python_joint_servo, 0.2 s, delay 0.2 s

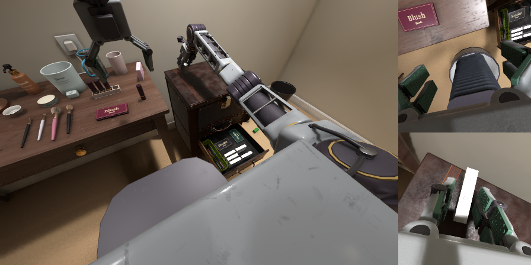R joints 72 22 -32 39 44 -69 -9, 897 -361 753, 58 11 -81, 18 -98 0, 42. L joints 122 17 -95 86 120 -97 69, 506 -34 957, 0 0 -100, 0 -100 0, 112. Torso joints 73. Camera 93 -37 1150, 54 -29 -79, -48 -88 0
right.servo_j([1.262, 0.382, -0.562, 0.675, 0.774, -1.197, -0.164])
right.gripper.move(0.042)
left.servo_j([2.127, 0.292, -1.653, 1.493, 2.093, -1.692, 1.211])
left.gripper.move(0.112)
torso.move(0.073)

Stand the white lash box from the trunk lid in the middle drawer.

right.servo_j([1.263, 0.378, -0.563, 0.664, 0.773, -1.186, -0.171])
right.gripper.move(0.010)
